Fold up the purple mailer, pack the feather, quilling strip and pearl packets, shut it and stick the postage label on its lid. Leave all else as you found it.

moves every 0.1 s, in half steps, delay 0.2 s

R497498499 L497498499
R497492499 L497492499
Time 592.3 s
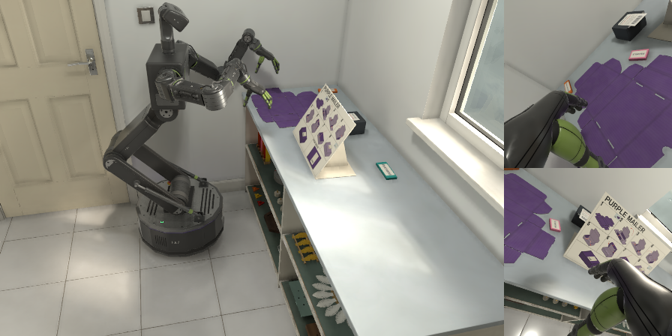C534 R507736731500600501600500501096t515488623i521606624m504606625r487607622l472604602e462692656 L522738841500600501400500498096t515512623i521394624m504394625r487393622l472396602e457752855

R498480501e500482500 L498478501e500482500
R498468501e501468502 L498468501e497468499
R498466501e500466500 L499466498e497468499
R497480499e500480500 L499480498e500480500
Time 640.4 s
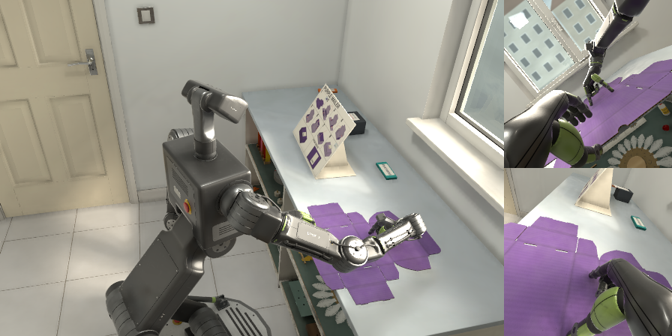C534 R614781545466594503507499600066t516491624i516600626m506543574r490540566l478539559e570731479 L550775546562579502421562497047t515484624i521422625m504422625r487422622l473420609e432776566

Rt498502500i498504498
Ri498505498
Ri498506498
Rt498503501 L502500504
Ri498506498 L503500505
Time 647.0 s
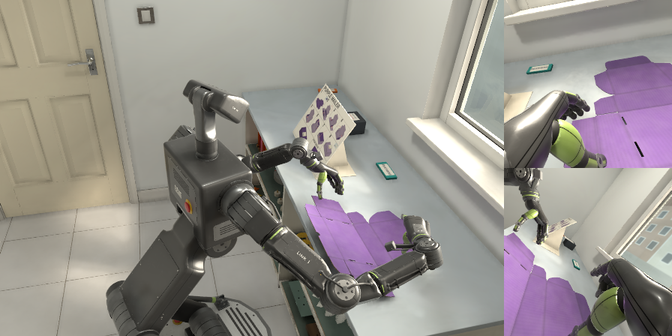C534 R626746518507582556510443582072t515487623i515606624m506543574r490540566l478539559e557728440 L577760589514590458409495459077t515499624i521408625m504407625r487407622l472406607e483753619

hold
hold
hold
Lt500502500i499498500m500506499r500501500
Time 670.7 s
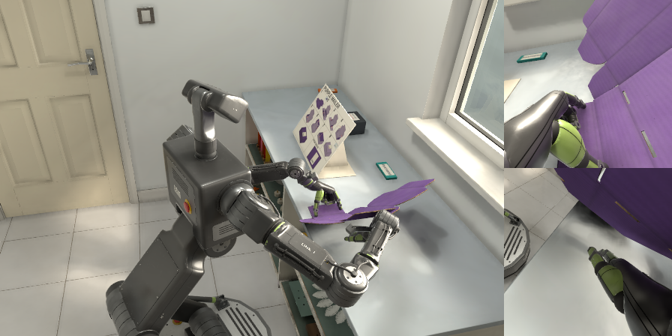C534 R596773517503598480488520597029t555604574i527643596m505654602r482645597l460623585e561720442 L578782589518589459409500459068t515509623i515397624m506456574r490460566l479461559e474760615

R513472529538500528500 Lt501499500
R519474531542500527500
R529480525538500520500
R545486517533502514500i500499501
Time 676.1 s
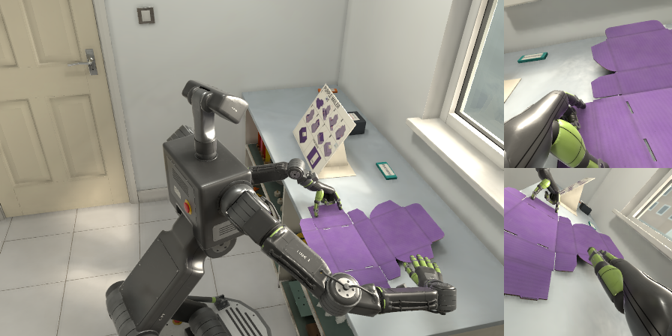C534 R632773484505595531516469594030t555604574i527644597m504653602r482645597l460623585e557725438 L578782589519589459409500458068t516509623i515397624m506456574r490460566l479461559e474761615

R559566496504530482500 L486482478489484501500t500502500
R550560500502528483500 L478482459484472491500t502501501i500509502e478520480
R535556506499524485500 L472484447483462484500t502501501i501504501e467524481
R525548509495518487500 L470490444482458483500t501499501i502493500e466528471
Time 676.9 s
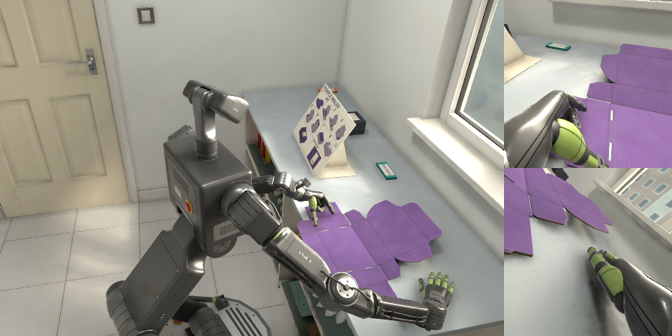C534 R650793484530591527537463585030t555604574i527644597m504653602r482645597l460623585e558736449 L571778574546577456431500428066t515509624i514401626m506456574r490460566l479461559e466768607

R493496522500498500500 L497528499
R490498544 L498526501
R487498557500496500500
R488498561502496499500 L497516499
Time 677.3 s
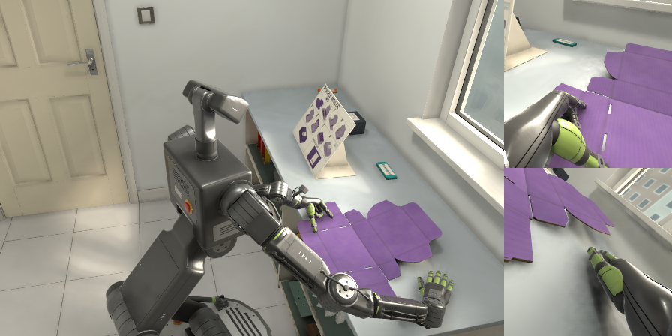C534 R649793487530591527536463586030t555604574i527644597m504653602r482645597l460623585e558736449 L570782572551574456435500424068t515509624i516397625m506456574r490460566l479461559e461772601

R489498565500496500500 Li498500500
R489498567500494500500 Lt497499500i497500500l500500501
R490496569500494500500 L498514501499500503500
R490496562500496500500e508500514 Lt496499500
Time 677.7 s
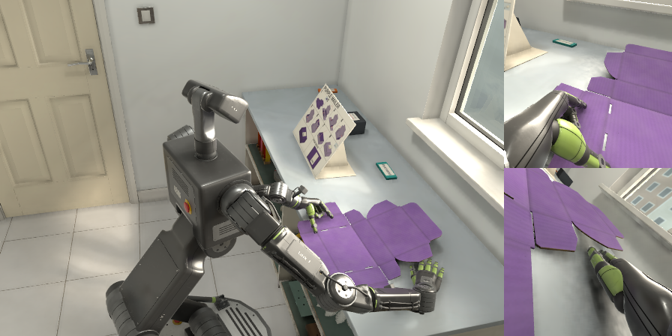C534 R647793501529591528533463587030t555604574i527644597m504653602r482645597l460623585e558738450 L570782572551574457435501424068t517509624i517397625m506456574r490460566l479461559e461772601

R494494540i500501498e506498506 Li497501500
Re501500502 Lt495499500i496501500
Ri500499500
Ri500499501
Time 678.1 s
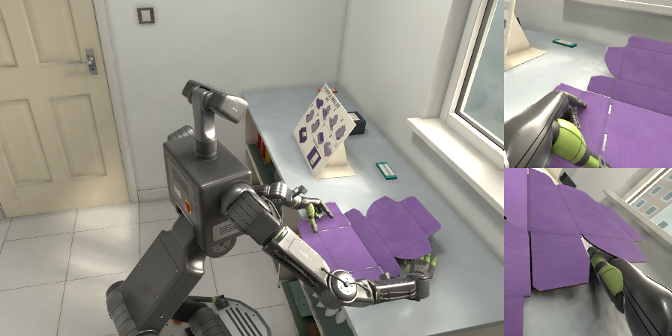C534 R645793511529591528531463588030t555604574i527644596m504653602r482645597l460623585e559738453 L570782572552574456435501424068t517509624i516397625m506456574r490460566l479461560e461772600

R497498506500498500500 Lt495499500i496501500
R494492531500492500500
R491486559500486500500
R489484572499484498500 Lt494499500
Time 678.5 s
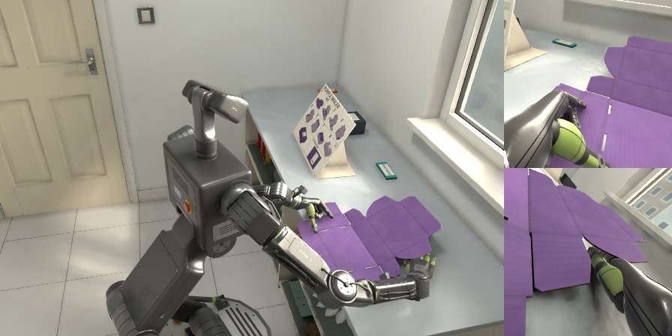C534 R645793512528591529530463588030t555604574i527643597m504653602r482645597l460623585e559738453 L570782572552574456435501424068t516509624i515397625m506456574r490460566l479461560e461772600

R487480568500484500500 Li497502500
R484458554504480503500
R480434538507474508500 Lt493498500
R473424526508470511500e523466508
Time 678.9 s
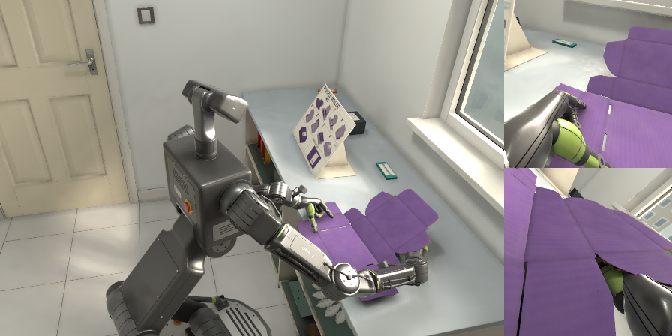C534 R642789527524591533519462591030t555604574i527643597m504653602r482645597l460623585e562738460 L570782572552573456435501424068t516510624i515397625m506456574r490460566l479461560e461772601

R464426517508470514500
R452432508503470519500 Lt493497500i496502500
R443438504499468523500t501500500
R436448496495470525500
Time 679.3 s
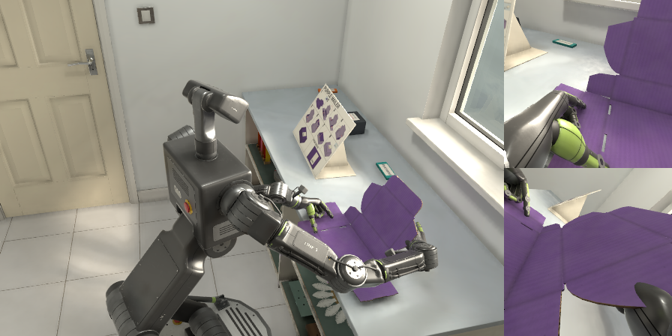C534 R635774532507590542502457590030t555604574i527643597m504653602r482645597l460623585e566733462 L570782572552573456435501424068t516510624i515397625m506456574r490460566l479461560e461772600

R430458488492474523500t501500500
R424468482490478519500t502500499 Li497502500
R428476480490480515500 Lt494496500
R454486486493488508500
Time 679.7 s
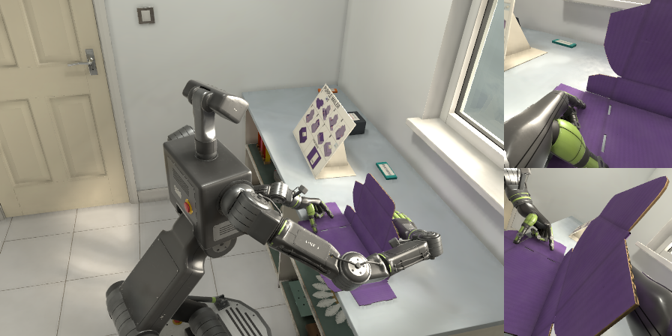C534 R619764531483591537489461591029t553605575i527643597m504653602r482645597l460623585e568728460 L571782572552573456435501424069t515510624i515397625m506456574r490460566l479461560e461772600

Rt503499499
Rt503499500 Lt494495500i497503500
R499498503500498500500t504498500
Rt504498500 Li497505501
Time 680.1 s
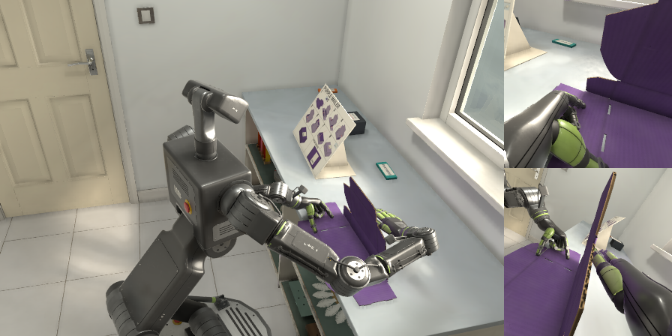C534 R611762528476592532485464592028t554605574i527643597m504653602r482645597l460623585e566727455 L570782572552573456435500424069t515510623i515397624m506456574r490460566l479461560e461772600

Lt494494501i497506502
Rt503499500 Lt494494501i497508502
Li497510502
R491500500497500499500
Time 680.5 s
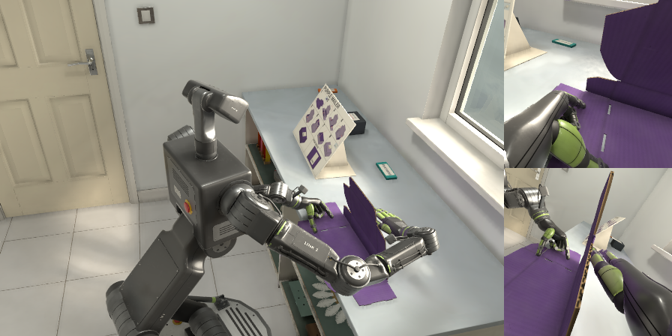C534 R611761528476592532484464592029t555604574i527643597m504653602r482645597l460623585e566727455 L570782572552573456435500424069t515510623i515397625m506456574r490460566l479461560e461772600

R466504496491500500500
R446510493481500499500t503499500e483486455 Li497510502
R445514486475500495500e484478454 Li498510502
R454518482472500490500 Li498511502
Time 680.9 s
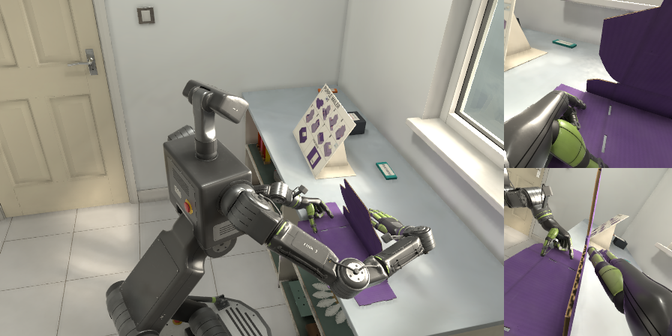C534 R606762527475593527484469594029t556604574i527643597m504653602r482645597l460623585e565727452 L571782572552573456435501424069t515511623i515398625m506456574r490460566l479461560e461772600

R467524477465500482500 Li498512502
R479524473460500476500t500499501
R488518473462500472500t500500501 Li498512502
R490516473467498472500 Li498513502
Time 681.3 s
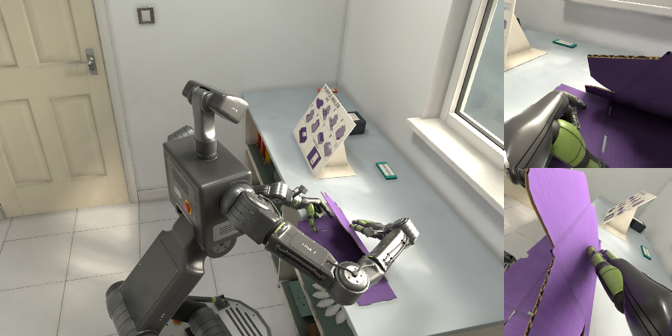C534 R598768522485599503483494598030t558604574i527643597m504653602r482645597l460623585e562722444 L571782572552573456435501424068t515511623i515399625m506456574r490460566l479461560e461772600

R490518481475498479500t500500501 Li497513502
R492518489484500488500t500499501
R494514494492500493500i500499502
Ri499497505
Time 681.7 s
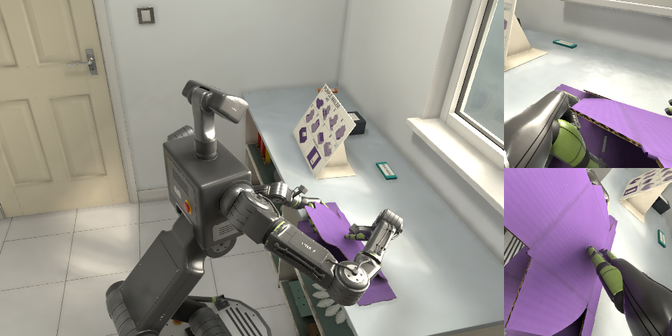C534 R596771516502598482484518597031t557604574i527646594m504653602r482645597l460623585e561718441 L571782572552573457435501424067t515510623i516400625m506456574r490460566l479461560e461772600

Rt499500501i500497504
Rt498501501i500494507
Rt499500500
Rt500500499i500495506
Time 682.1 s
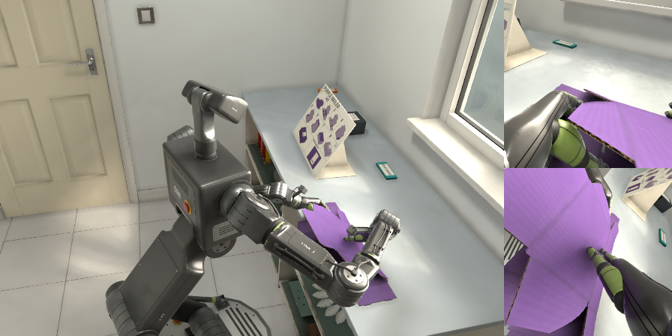C534 R596772516504598482485519597032t556603575i527647593m504653602r482645597l460623585e561718440 L570782572552573457435501424067t515510623i515401625m506456574r490460566l479461560e461772600

Rt501500499
R501508497t499501500i499492508
Rt498501500i500496504
Rt500501500i500493507
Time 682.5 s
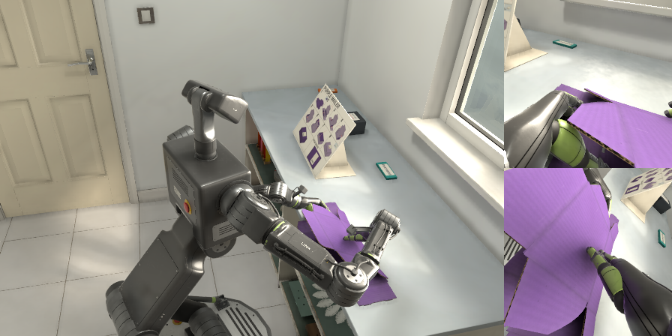C534 R596772516504598482485518597031t557603574i527645596m504653602r482645597l460623585e561718440 L570782572552573457435501424067t515510623i515401625m506456574r490460566l479461560e461772600

Ri500497502
Ri500497501
Rt498501500
Rt499501500
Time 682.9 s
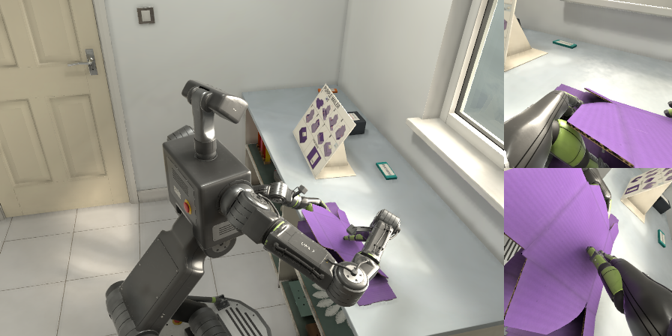C534 R596772516504598482485518597031t558603574i527644597m504653602r482645597l460623585e561718440 L570782572552573457435501424067t515510623i515401626m506456574r490460566l479461560e461772600

Rt499501500i501494504
R501500502499498503500i501496504
R506488511512498514500t501499501i501496505
R510476522525500525500t500499501i501497505
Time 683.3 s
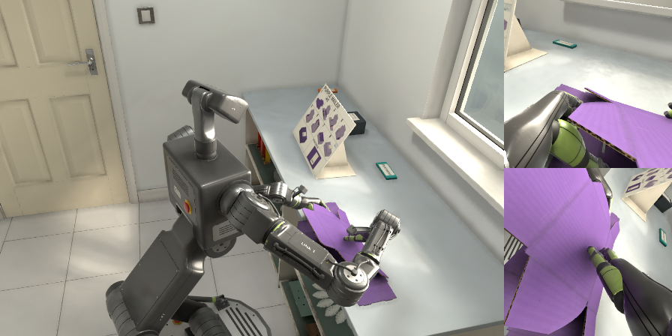C534 R596772516503598481485519597030t556604574i526644593m504653602r482645597l460623585e561718440 L570782572552573457435501424067t515510623i515401626m506456574r490460566l479461560e461772600

R513472532536500528500
R518476533539500527500t499500500i500501500
R532480526536500521500i500502499
R550488516530502513500t499500500
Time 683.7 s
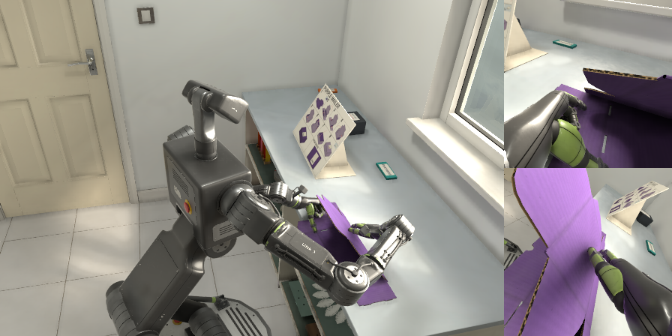C534 R598767521486599503483495598029t555604575i527641598m504653602r482645597l460623585e562721443 L571782572552573457435501424067t515510623i515401626m506456574r490460566l479461560e461772600

R567500507522504507500t499500500
R579512499516508500500e522508549
R580520489514514497500t502500500
R574526476511516494500t501500500
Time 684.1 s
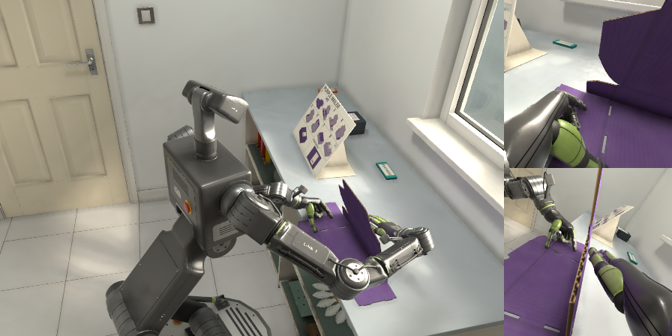C534 R610766525477594524486472595029t553604574i527643597m504653602r482645597l460623585e565726451 L571782572552573457435501424067t515510623i515401626m506456574r490460566l479461560e461772600

R558530455506518490500t501500500
R546528437502518487500 Lt495494501
R534520420500518487500t501500500
R524510414498518488500
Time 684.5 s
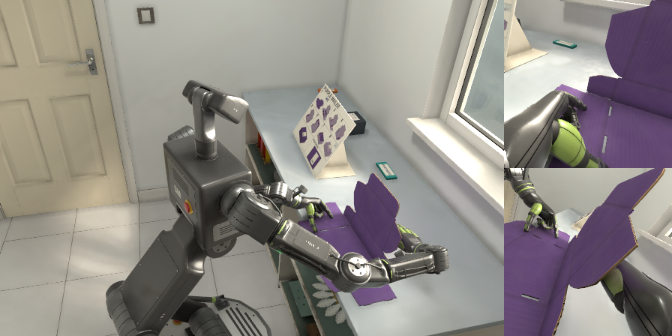C534 R625772517485593534497465594029t555604575i527643597m504653602r482645597l460623585e567727458 L571782572552573457435501424066t515510623i515402626m506456574r490460566l479461560e461772600

R517500409496518488500
R512494407495516491500t501500500
R509492407493516492500e476476447
R507492419494514494500t501500500
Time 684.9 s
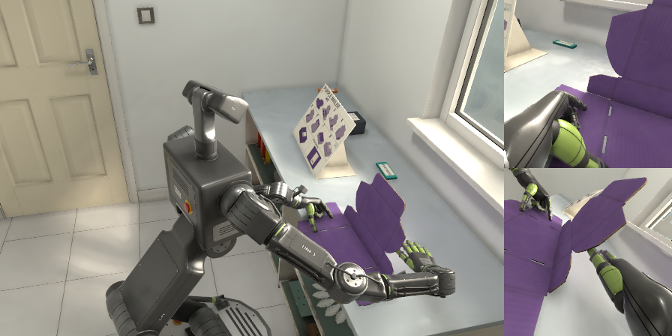C534 R631774498498594533506467594029t555604575i527643597m504653602r482645597l460623585e563727449 L571782572552573457435501424066t515510623i515402626m506456574r490460566l479461560e461772601

R505494454497508495500t499500500
R501498488
Lt496494500
hold
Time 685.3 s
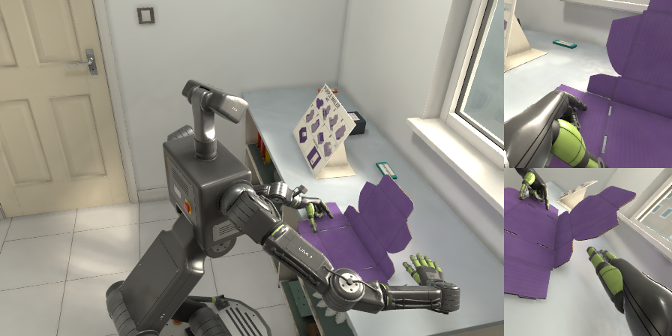C534 R633773484505595531513469594030t556604574i527643597m504653602r482645597l460623585e559723440 L571782572552573457435501424066t515509623i515402626m506456574r490460566l479461560e461772601

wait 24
Lt495497500
hold
hold
hold
hold
hold
hold
hold
hold
hold
hold
hold
hold
hold
hold
Lt494496500
hold
hold
hold
hold
hold
hold
hold
hold
hold
hold
hold
hold
hold
hold
Rt503498501i499499502m500499501
Rt519481511i496491510m499477517r500491508l500499501
Rt521453530i491477520m499429521r502453523l502479515
Rt499425543i490470521m501401488r506411505l511437514
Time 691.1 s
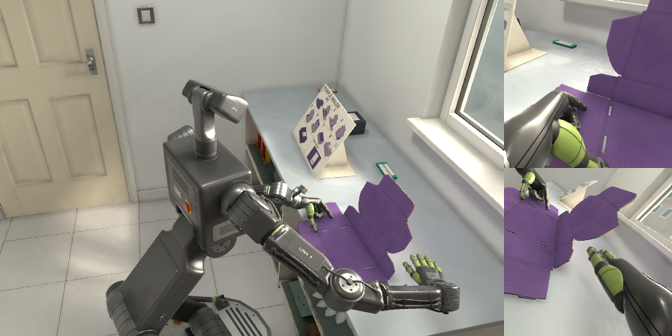C534 R633773484505595531513469594030t556603575i527643597m504653603r482645597l460623585e559723440 L570782572552573456435501424064t515507623i515402626m506456574r490460566l479461560e461772601

Rt455412539i493473516m503422457r507413464l517422484
Rt442431520m502465457r505448450l513445460
Rt460460503r502486467l510481465
Rt484482497m500498493l505498486
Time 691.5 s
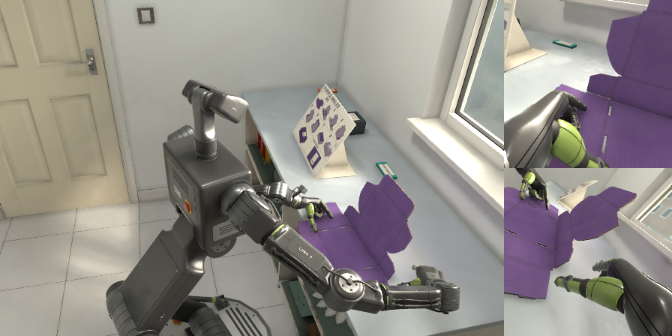C534 R633773484505595531513469594038t561528620i516613621m505551598r488554603l468557598e559723440 L570782572552573456435501424064t515507623i515402626m506456574r490460566l479461560e461772601

Rt492494498m500500495r500500494l502500494
Rt494498499l501501496
Rt496502500i500497501r500500498l500500498
R479484507498500501500i500498501l500500499
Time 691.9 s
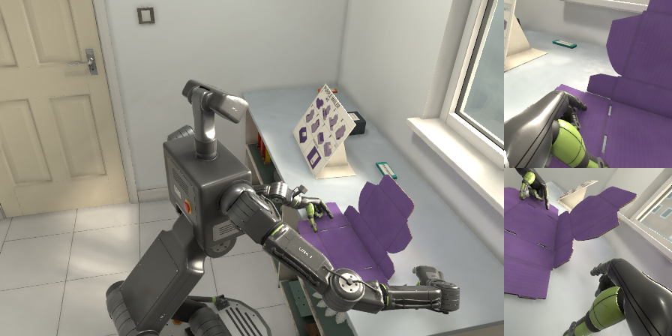C534 R633773484505595531513469594071t519488623i515606623m506543576r490540569l479538562e559723440 L570782572552573456435501424064t515507623i515402626m506456574r490460566l479461560e461772601

R448458517496496500500
R426442524493492499500t500502501i500498501 Li497511501
R420440534492492498500 Lt495497500
R418444542490490499500t500504501i500496501
